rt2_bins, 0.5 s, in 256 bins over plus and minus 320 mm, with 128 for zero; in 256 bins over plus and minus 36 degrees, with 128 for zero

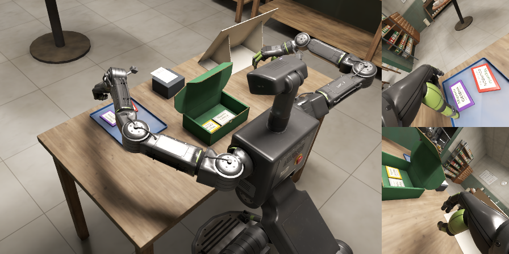R 379 -422 958, 26 20 -94, 72 61 33, 30, tips 15 24 125, 24 69 125, 6 70 125, -10 40 67, -21 39 60. L 697 215 903, -1 -1 -100, -100 -5 1, 71, tips 15 12 123, 16 -104 124, 6 -43 74, -10 -40 66, -21 -39 59. Base. Camera -378 849 1921, 49 -53 -69, -70 -71 5

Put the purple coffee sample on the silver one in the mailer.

0 128 128 128 128 128 128 175 128 128 128 128 128 128 128 128 128 128 128 128 128 128 128 130 129 116 128 128 128 67 128 128 128 128 128 128 128 128 128 128 128 128 128 128 128 128 128 128
